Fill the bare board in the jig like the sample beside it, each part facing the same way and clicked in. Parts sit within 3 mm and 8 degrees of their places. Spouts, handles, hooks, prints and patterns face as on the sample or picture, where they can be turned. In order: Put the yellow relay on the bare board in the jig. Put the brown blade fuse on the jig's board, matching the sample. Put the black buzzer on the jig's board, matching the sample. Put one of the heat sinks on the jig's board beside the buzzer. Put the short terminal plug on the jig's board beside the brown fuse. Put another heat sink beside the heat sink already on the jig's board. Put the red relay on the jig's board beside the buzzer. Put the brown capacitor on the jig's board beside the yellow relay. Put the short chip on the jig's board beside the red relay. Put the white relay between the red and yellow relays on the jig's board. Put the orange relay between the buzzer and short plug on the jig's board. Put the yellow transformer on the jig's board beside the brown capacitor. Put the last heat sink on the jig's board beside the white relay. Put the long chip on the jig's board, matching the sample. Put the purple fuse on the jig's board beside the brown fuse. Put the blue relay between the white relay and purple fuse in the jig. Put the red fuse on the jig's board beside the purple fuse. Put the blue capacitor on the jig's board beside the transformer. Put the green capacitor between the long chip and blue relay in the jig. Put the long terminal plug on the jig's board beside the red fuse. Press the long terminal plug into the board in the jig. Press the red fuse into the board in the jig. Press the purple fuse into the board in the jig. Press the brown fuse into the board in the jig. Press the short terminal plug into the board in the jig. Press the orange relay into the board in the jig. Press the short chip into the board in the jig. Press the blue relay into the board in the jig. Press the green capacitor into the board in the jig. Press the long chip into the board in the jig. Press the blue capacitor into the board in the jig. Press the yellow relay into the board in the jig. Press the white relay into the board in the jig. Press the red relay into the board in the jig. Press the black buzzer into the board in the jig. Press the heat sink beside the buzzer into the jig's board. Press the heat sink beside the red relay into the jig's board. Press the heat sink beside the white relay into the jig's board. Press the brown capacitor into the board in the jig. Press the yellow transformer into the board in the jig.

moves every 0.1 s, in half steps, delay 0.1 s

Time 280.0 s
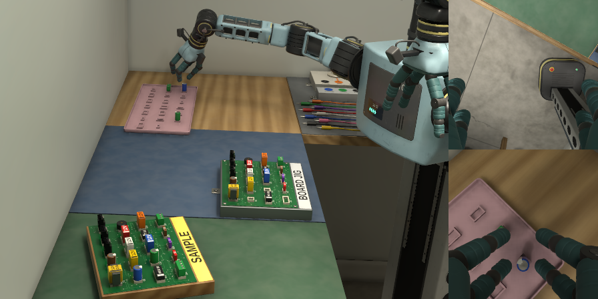C523 R469667796465587535572501570025t519480631i519520631m481520631r481480631e563626766 L585593523500600500456500590112t519566631i519434631m481434631r481566631e648574547

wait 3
R503498497
R504496496
hold
hold
